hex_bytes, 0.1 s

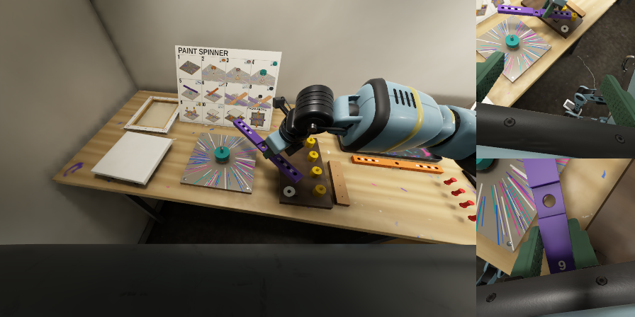R 104 389 320, -20 94 27, 81 0 59, 29. L -267 81 122, 75 59 31, 38 -1 -92, 110. Base. Head 0 53. Camera 506, 0 80 60, 100 0 0

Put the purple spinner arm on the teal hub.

9167248698B87FD617FEE800800800800800800000800800800800800
